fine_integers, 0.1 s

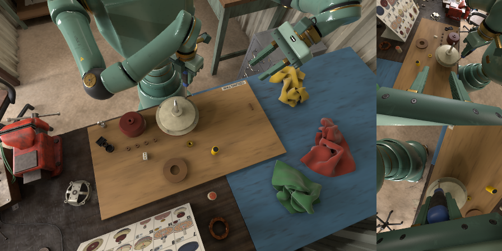R 364 59 225, 0 0 -100, 84 55 0, 29. L 501 237 359, -1 -71 -70, -100 1 0, 45. Base. Camera 770 -78 801, -36 13 -93, 34 94 0
36430,5896,22501,14897,27600,11,2877,50133,23724,35922,17456,-17613,7273,4529,0,0,0

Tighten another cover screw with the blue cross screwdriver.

36373,5903,22255,14909,27592,15,1894,50124,23723,35925,17457,-17614,7272,4529,4,-1,0
